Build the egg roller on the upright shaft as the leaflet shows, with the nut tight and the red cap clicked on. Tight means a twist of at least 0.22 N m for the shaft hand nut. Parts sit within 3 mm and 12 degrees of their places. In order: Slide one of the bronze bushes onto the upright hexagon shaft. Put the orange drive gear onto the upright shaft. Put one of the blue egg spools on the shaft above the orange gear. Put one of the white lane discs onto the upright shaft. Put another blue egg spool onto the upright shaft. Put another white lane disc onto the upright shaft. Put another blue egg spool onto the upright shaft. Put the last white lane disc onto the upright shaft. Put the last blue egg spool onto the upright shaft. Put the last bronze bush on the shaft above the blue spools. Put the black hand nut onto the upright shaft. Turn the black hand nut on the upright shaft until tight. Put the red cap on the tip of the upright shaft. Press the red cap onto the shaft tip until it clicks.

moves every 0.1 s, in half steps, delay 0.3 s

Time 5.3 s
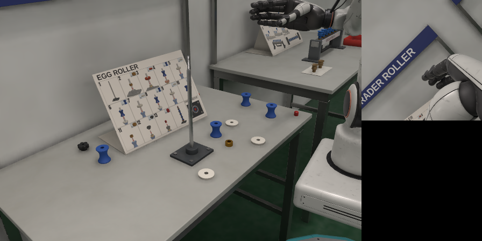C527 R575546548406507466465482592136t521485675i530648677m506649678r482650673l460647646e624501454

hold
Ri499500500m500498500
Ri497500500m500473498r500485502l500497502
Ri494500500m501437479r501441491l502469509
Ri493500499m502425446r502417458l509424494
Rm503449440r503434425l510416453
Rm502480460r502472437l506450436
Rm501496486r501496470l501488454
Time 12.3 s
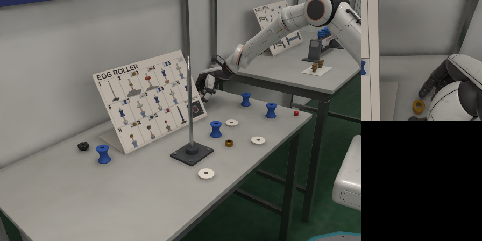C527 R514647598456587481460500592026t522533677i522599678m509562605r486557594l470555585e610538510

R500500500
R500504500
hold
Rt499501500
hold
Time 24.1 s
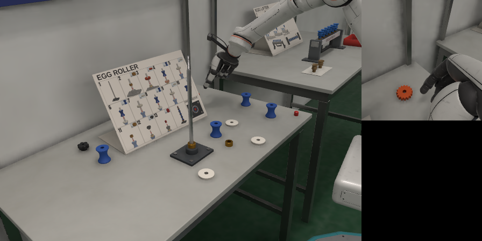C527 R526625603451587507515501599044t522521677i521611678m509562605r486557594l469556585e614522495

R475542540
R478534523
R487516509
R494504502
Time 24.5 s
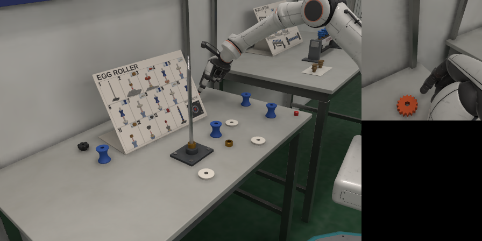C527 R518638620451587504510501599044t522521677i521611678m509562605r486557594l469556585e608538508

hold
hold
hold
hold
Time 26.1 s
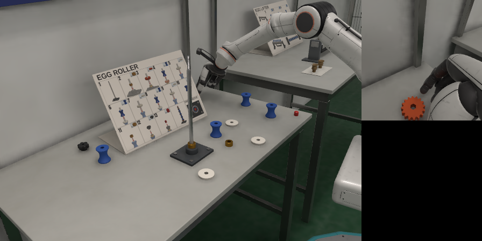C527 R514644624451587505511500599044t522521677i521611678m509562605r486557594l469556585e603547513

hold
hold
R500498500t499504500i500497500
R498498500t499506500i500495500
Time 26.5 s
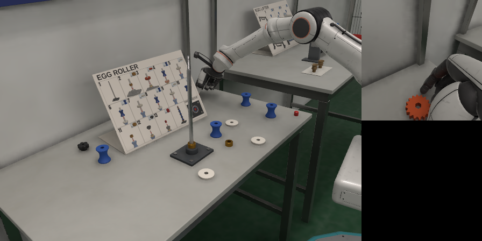C527 R511647625451587505511500599044t522521677i521611678m509562605r486557594l469556585e602551514

Ri500495500
Rt500505500i500495500
Rt500505500i500495500
Rt499505500i500494500
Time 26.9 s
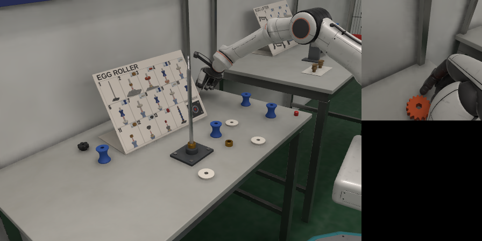C527 R511647625450587505511500599040t522524677i521608678m509562605r486557594l469556585e601551514

Rt499505500i500494500
Rt499505500i500494500
Rt499505499i500496499l501500499
Rt500511498i501490498m500500496r500501497l501500497
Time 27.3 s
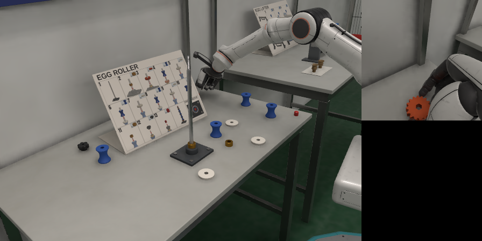C527 R511647625451587505511500599032t522528677i522602678m509561605r486557594l469556585e601551514

R502498500t501518496i502484496m500499495r500500496l501500496
R502490496t501518496i502483496m500500495r500500496l501501496
R505478490t500519496i502482496m500500495r500500496l501501496
R510458477502502500500m500500495r500500496l501501497
R517446463500506500500m500500496r500501496l500501497
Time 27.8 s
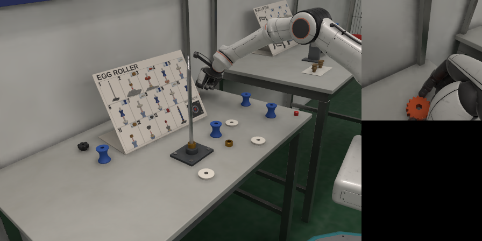C527 R511647625451587505511500599028t522531677i522600678m509561601r486557590l470556581e601551514

R522434445500508500500m500500496r500501496l500501497
R527426432500510500500m500500496r500501496l500501497
R527420422498510500500
R528424418498510498500t502518497m500501497r499501497l500501497
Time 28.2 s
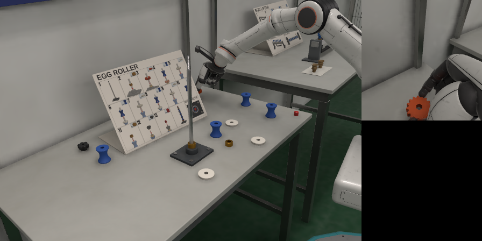C527 R514638619450586507514500599028t521531676i522600678m509561595r486557585l470558577e603542510

R524432417498508498500
R522430413498508498500m500502498r499502498
R522432411496508498500
R520436411496508498500
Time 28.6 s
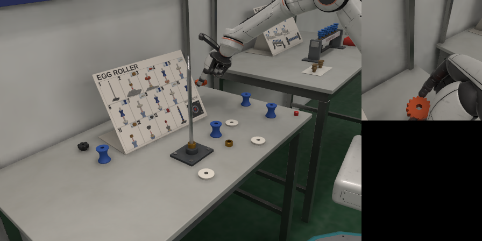C527 R520622603451586512522499598029t522531677i522600678m509562591r486558581l469559573e610525496

R516438409498508500500r500502499
R512438407498508500500
R510444406496508498500
R507446402496506498500
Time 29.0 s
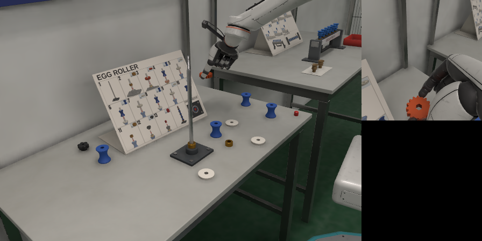C527 R524607584452586516529499596030t522531677i522600678m509564589r486560580l469559573e618512480

R503450402496506498500
R501452402496506498500
R497454400498506498500
R495454395498504500500
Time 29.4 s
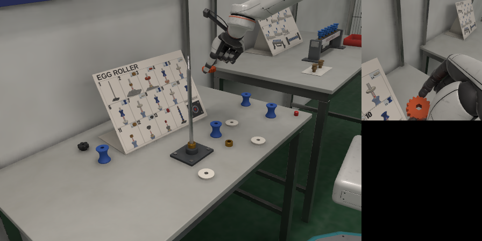C527 R526596566452586518534499594030t522531677i522600678m509564589r486561579l469559572e628505466

R495456399496504500500
R493454397496504500500
R491456399496504498500
R489454401496504498500
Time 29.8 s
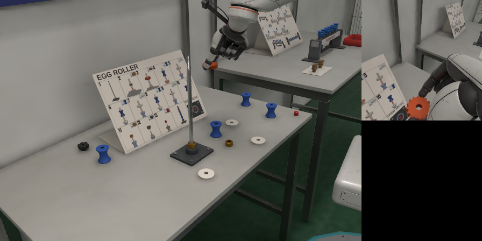C527 R526585542454586521540499592030t522531677i522600678m509564589r486561579l469559572e636502457

R487452401496504500500
R487452401496504500500
R485450401
R484452407498502500500
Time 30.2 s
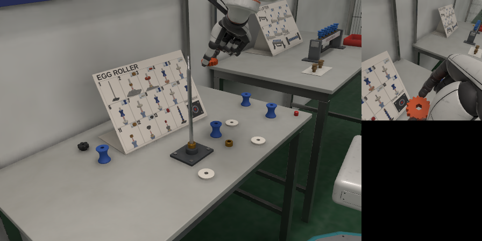C527 R524575520455586523543499590030t522531677i522600678m509564589r486561579l469559572e641501452

R484454413498502500500
R483458423
R486466441496500500500
R489474457
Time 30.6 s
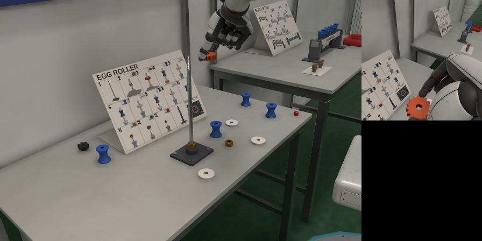C527 R521564499455586524546499589030t522531677i522600678m509564589r486561579l469559572e641501451

R494486478
hold
hold
hold
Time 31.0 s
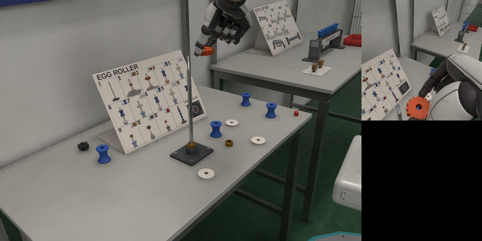C527 R518557487456586524547500588030t522531677i522600678m509564589r486561579l469559572e638501449

hold
hold
R504498502
hold
R504498502
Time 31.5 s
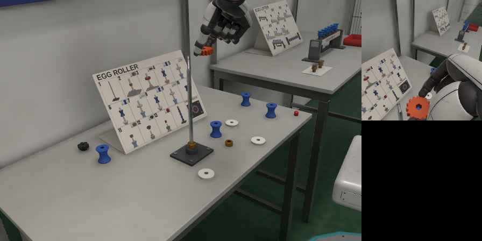C527 R518557487455587523546500589030t522531677i522600678m509564589r486561579l469559572e638502449

hold
hold
R475498516
R450500529
R446504530
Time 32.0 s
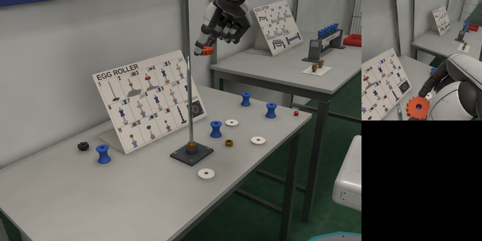C527 R518557487455587523546500589030t522531677i522600678m509564589r486561579l469559572e638501449

R460506523500502500500
R477506514
R491508507
R500512502
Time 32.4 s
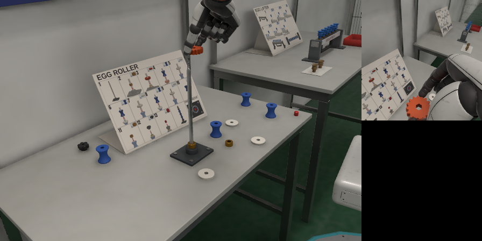C527 R509557492456587523546500589030t522531677i522600678m509564589r486561579l469559572e629503450

R502520500
R502528500
R504536500
R502548502
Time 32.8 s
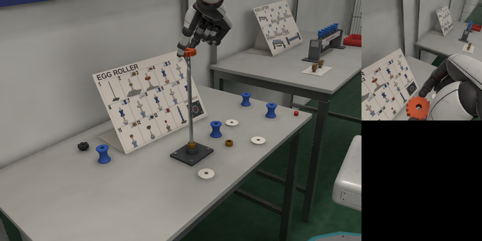C527 R506559494456587523547500588030t522531677i522600678m509564589r486561579l469559572e625504450

R500542500
R502534498
R502536498
R502548498
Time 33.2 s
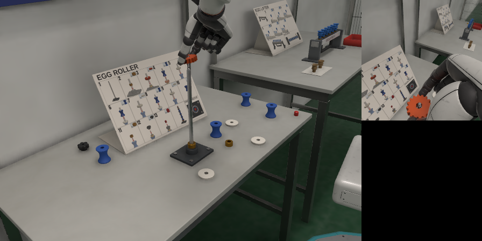C527 R506567494456587523547500588029t523532677i521601678m509564589r486561579l469559572e625504450

R502562498
R500582498
R500594498
R500600498
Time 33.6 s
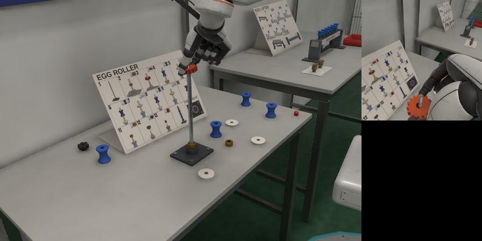C527 R506575494456587524547500588029t523533677i521601678m509564589r486561579l469559572e624505450

R500602498500498500500
R500602496
R500600496
R500602498
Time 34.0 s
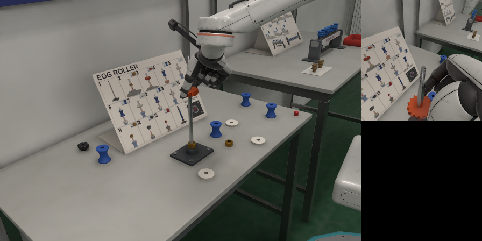C527 R506595494456587524547500588028t522533677i521602678m509564589r486561579l469559572e619506450

R500598498
R500586498
R500570498
R500554498
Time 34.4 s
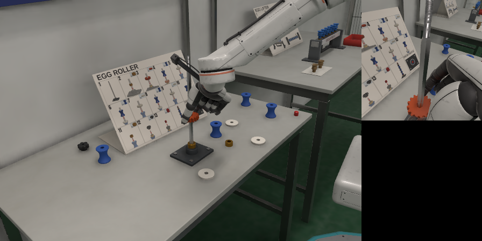C527 R506617494456586524547500588028t522533676i521602678m509564589r486561579l469559572e610510450

R500538498
R500522498
R500512498
hold
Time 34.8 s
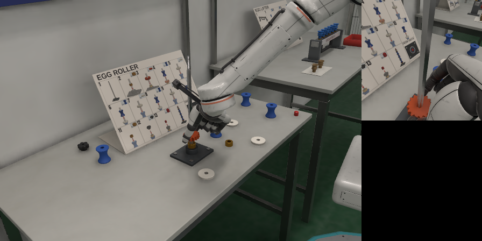C527 R506633494456586524547500588028t522534676i521602678m509564589r486561579l469559572e602514449

hold
R498500498
hold
Rt501511498i502484497
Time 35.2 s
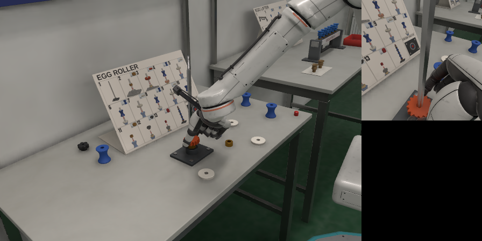C527 R506636494456587524547500588028t522533676i521602678m509564589r486561579l469559572e601516449

Rt500504499i500495499
R498498498t500499500i500501500
Rt500498500i500501500
R504496498t500497500i500501500
R521488489500494500500t500497500i500501500
R537474481498488500500t500494500i500504500m500499502r500499502l500499502
R553454482498484498500t500492500i501505499m500499508l500499504
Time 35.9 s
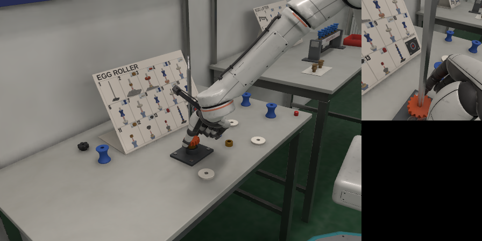C527 R506636494456587523547500589031t522533676i521606679m509564589r486561579l469559572e601516449

R563444492498480496500t499497500i500500499m500499508r500497508l500499505
R565452518498480496500i500497500m500500509r500498506l501499503
R563464546498484496500m500500508l502497505
R557482568498488496500m500500506r500500503l501498505
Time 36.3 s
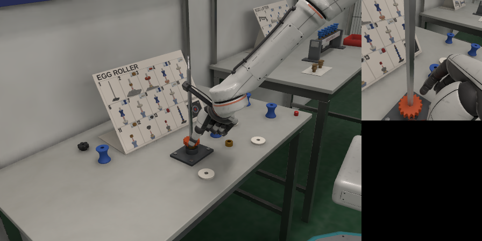C527 R513631490455587519539500592039t522526676i521610678m509562593r486560581l469558574e611510449

R549496578500492496500l501499506
R539510581500498496500m500500502r500500503l500500503
R532518582500500496500r500500503l500500502
R527526576500504496500r500500503
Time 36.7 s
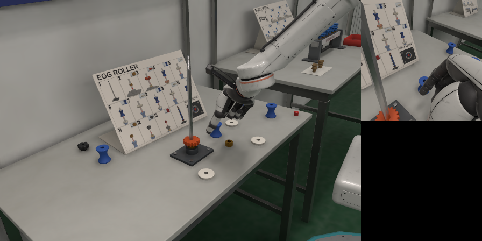C527 R526623499455588512527501596037t521526676i521607678m509562604r486558588l470556581e630503452

R520528563502506498500
R509528547502506498500r500499502
R504526530502506498500
R501516514
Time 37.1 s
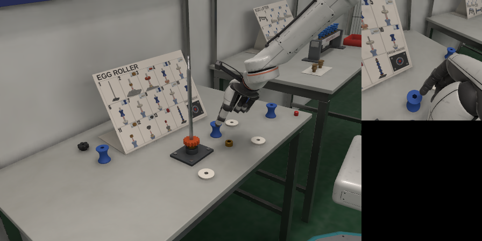C527 R533627516457590510525501597037t521526676i521607678m509562605r486558592l469556584e631503456

hold
hold
hold
hold
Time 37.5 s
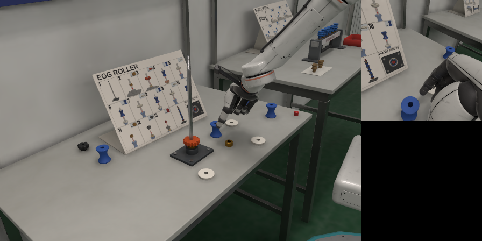C527 R534633523459590512528500596037t521526676i521607678m509562606r486557594l469556585e626504459

hold
R500498500
hold
R500500500
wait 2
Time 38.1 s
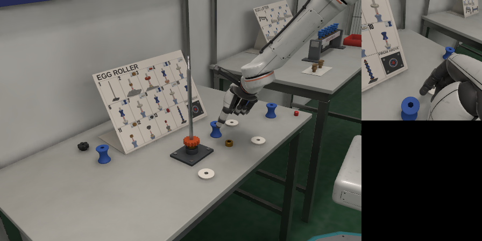C527 R534633523459590512528500596037t521526676i521607678m509562606r486557594l469556585e625505459

R499512508500498500500
R495526516500494500500
R491534515500494500500
R489532511500496502500t500503500i500496500
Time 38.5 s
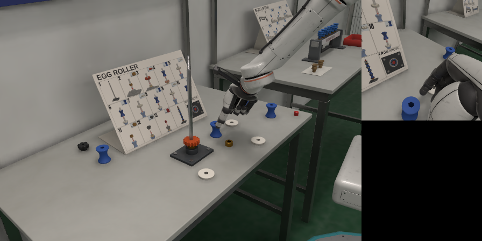C527 R534633523459590512528500596037t521526676i521607678m509562606r486557594l469556585e625505459

R489530507t500508500i500491500
R490528505500498500500t500512500i500487500
R494514502t500511500i500494499
R500502500t500503500i500493499
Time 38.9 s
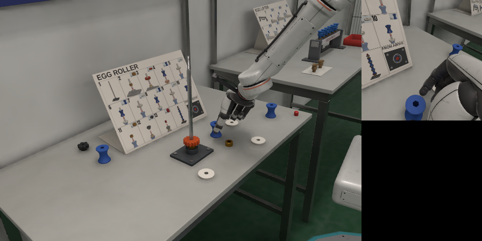C527 R531641526458590510524500597034t521528676i521605678m509562606r486557594l469556585e619507462

R502498500t500502500i500495500
R502500500t500503500i499497500
Ri500496500
Rt500504500i500495500
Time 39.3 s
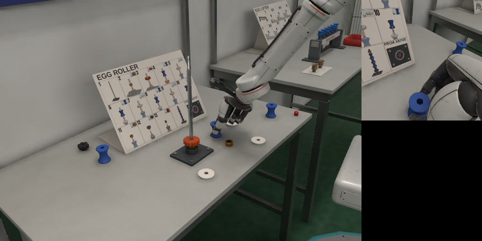C527 R530644527458590510523500597018t521538676i522594678m509562606r486557594l469556585e616509464

Rt500504500
Rt500499500i500499500
Rt501506498i501493498m500500498r500501498l501500499
Rt501513496i502487496m500499495r500500496l501501496
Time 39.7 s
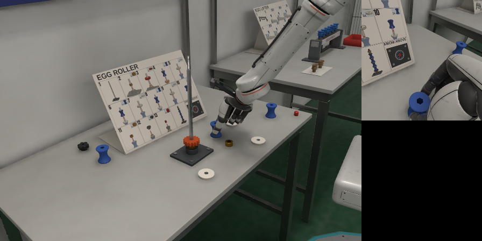C527 R530644527458590510524500597013t521542677i522589678m509562606r486557594l469556585e615509464

Rt502519495i503483494r500500496
R500490498m500500495r500500496l501501496
R500480494500502500500i503483494m500500495r500500496l501501497
R499460486500504500500t502518495m500500496r500500496l501501497
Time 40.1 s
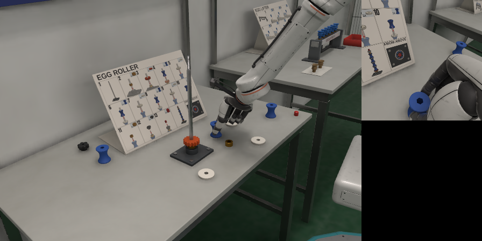C527 R530644527458590510524500597010t521543676i522587678m509562602r486557591l470556582e615509464

R496444476500506500500i502483495m500500496r500501496l500501497
R492426465500510500500m500500496r500501496l500500497
R491416459500512500500m500500496r499501496l500501497
R489408453500512500500m500500496r499501496l500501497
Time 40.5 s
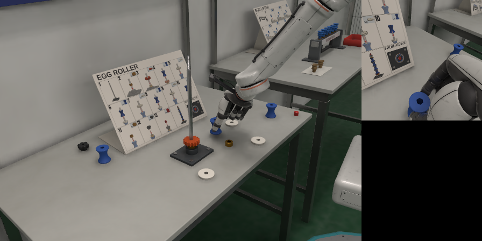C527 R530638525458590511526500597010t521543676i523587677m510562597r486557586l470558578e618507462

R489408453498510500500
R487412453498510500500m499501497r500502498l500501498
R483412453498512500500
R481412453498512500500
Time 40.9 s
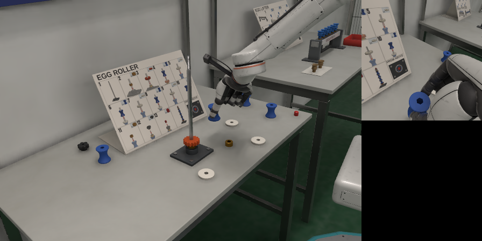C527 R528619515459590516535499594010t521543676i522587678m510562591r486558581l469559574e627504456

R481410455498510498500m500501500r499502499
R483408457500510498500
R485410459500510500500
R487410459498512502500
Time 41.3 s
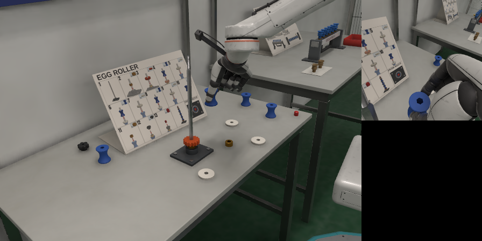C527 R524600505461590519543500590010t521543676i522587678m509563589r486560580l469560572e633502452

R489410461498512500500
R489408461500510500500
R489408461500510500500
R488414465500510500500
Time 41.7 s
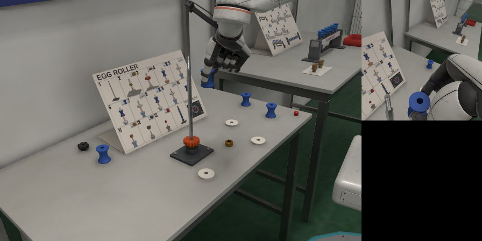C527 R521580496462590522551500586011t521543676i522587678m509564589r485561579l469560572e633502451

R488424471500508500500
R489440481500506500500
R491458487
R494480496
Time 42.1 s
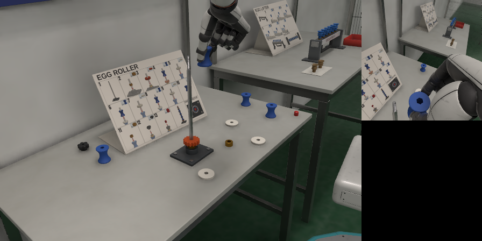C527 R518561488465590525557500582011t521543676i522587678m509564589r485561579l469560572e630503449

R500492500
hold
hold
hold
